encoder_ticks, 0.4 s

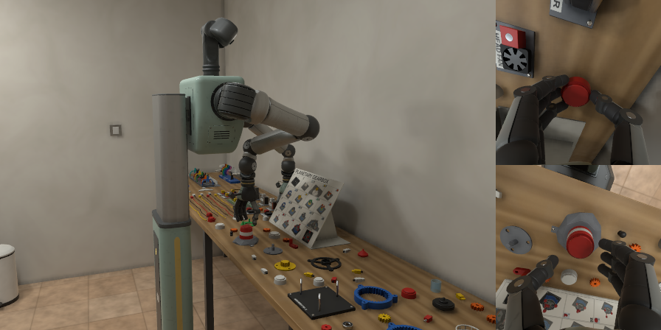R joints 75 -13 -117 107 -72 -21 100, 230 88 99, 0 -1 -100, -35 94 -1, 67, tips 0 -41 145, 23 39 146, 0 43 147, -23 39 147. L joints 77 39 -123 59 -49 10 -52, 576 402 32, 0 -1 -100, 98 19 0, 41, tips 0 26 143, 23 -23 145, 0 -33 147, -23 -22 145. Torso joints 844. Base. Camera -373 -1519 602, 35 92 -15, 94 -35 -1
2899,1895,719,3263,1226,1813,3184,67,0,-41,145,23,39,146,0,43,147,-23,39,147,2926,2488,654,2724,1491,2164,1462,41,0,26,143,23,-23,145,0,-33,147,-23,-22,145,844,0,0,2048

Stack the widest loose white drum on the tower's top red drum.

2973,1930,721,3198,1280,1899,2883,66,0,-42,145,23,41,146,0,41,146,-23,40,147,3029,2545,647,2841,1424,2151,1486,27,0,11,140,23,-18,144,0,-14,143,-23,-18,144,845,0,0,2048
